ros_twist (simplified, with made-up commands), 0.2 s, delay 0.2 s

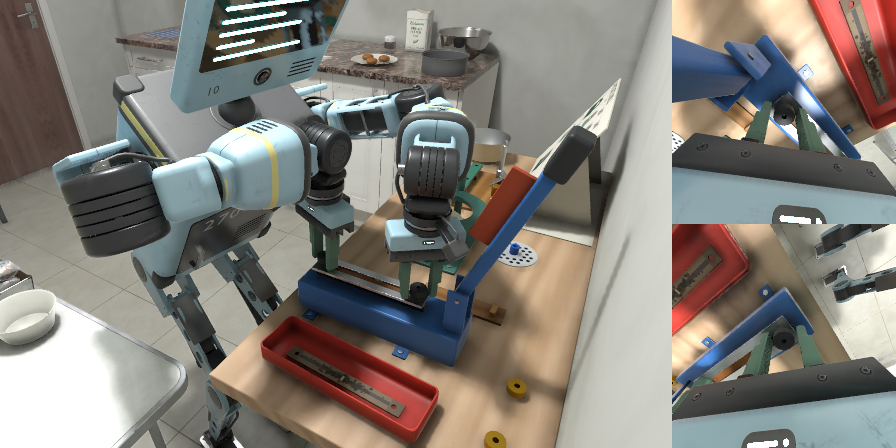R 403 -32 949, 0 0 -100, -98 21 0, 35. L 577 5 949, 0 0 -100, -67 -74 0, 35. Base. Camera 874 -506 1434, -58 62 -53, 74 68 -1

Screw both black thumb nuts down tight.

right_twist: {linear: {x: 0.001, y: 0.000, z: -0.001}, angular: {x: 0.00, y: 0.00, z: 2.07}}
right_gripper: {position: 0.035}
left_twist: {linear: {x: 0.002, y: 0.001, z: 0.005}, angular: {x: 0.01, y: 0.00, z: 2.06}}
left_gripper: {position: 0.035}
cmd_vel: {linear: {x: 0.000, y: 0.000}, angular: {z: 0.00}}
